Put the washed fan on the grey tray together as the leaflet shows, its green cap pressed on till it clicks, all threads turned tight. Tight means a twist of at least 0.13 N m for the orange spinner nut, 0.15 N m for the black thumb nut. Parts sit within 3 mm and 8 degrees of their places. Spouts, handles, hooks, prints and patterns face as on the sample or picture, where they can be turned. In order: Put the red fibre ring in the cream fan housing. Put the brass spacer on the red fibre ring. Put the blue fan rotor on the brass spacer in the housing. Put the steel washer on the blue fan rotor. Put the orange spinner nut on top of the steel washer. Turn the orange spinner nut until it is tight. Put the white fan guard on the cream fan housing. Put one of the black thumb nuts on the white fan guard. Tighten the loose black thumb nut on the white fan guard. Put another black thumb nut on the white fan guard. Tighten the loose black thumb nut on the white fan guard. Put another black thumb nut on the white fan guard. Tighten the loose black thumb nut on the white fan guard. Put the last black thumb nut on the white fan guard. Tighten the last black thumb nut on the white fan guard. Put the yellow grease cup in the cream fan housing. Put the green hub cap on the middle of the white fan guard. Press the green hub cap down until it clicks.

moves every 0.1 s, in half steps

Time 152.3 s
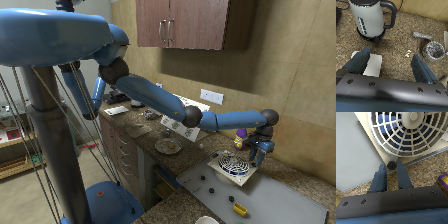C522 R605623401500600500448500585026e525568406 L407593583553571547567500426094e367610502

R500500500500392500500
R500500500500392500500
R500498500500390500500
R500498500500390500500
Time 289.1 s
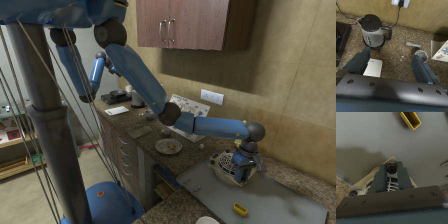C522 R579627379500600500403500476026e502561397 L408560583553571547567500426094e367578503

R500500500498500499492
hold
hold
hold
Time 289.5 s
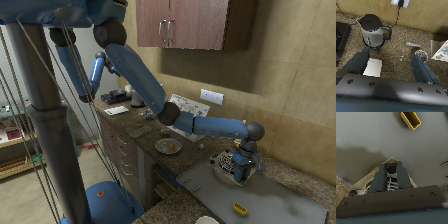C522 R579627379500600500403500475021e502561398 L407560583553571547567500426094e367578503

hold
hold
R498500499500506500500
R498500499500536500500
R498500499500570500500
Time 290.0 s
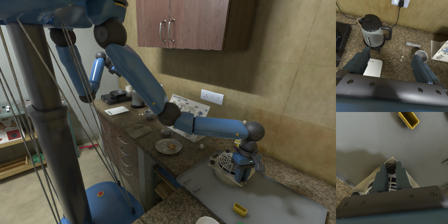C522 R579627379500600500401500487021e502561398 L407560583553571547567500426094e367578503

R500500500500592500500
R500500500500600500500
R500500500500604500500
R498500499500604500500
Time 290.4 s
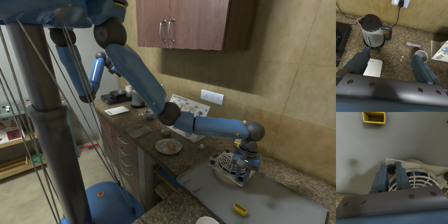C522 R579627379500600499412500548021e502561398 L407560583553571547567500426094e367578503

R498500499501604498500
R498500499501606498500
R500500500500606500500
R500500500502604501500
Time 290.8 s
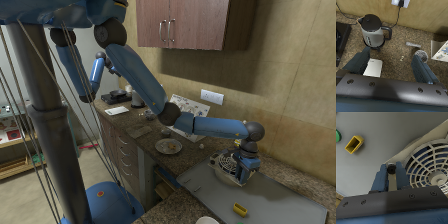C522 R579627379500600500483501599021e502561398 L407560583553571547567500426094e367578503

R500500500500604500500
R500500500500604500500
R500500500500606500500
R500500500500606500500
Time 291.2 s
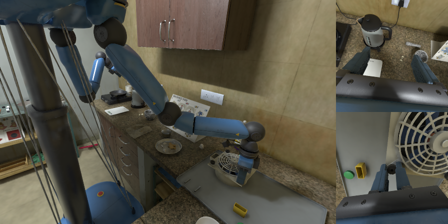C522 R579627379500600500558500581021e502561398 L407560583553571547567500426094e367578503

R500500500500604500500
R500500500500604500500
R500500500500604500500
R500500500500604500500
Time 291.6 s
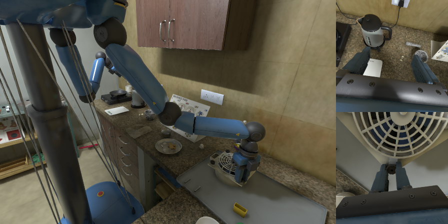C522 R579627379500600500599500515021e502561398 L407560583553571547567500426094e367578503

R500500500500604500500
R500500500500606500500
R500500500500606500500
R500500500500604500500
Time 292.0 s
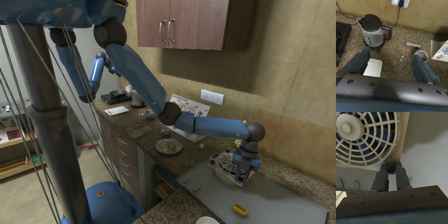C522 R579627379500600500580500440021e502561397 L407560583553571547567500426094e367578503

R500500500498604499500
R500500500498604499500
R500500500500598500500
R500500500500584500500
